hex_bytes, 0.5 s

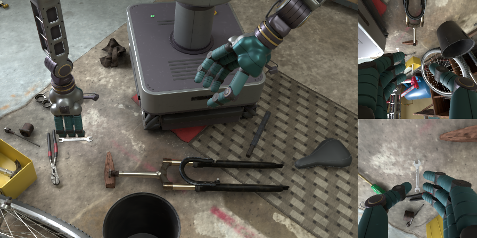R -355 1300 1038, 1 100 1, 8 1 -100, 32, tips 0 -32 231, 37 29 234, 0 28 234, -37 28 235. L 169 900 888, -56 81 -14, 9 -11 -99, 70, tips 0 50 232, 37 -48 235, 0 -48 235, -37 -47 234. Camera 1402, 5 76 65, 100 -7 0

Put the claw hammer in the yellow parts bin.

7C77FEA96800800800E518008527F28007C17F38007B97F38007B47F3800800800800800800A71800800800800800800800800800800800800
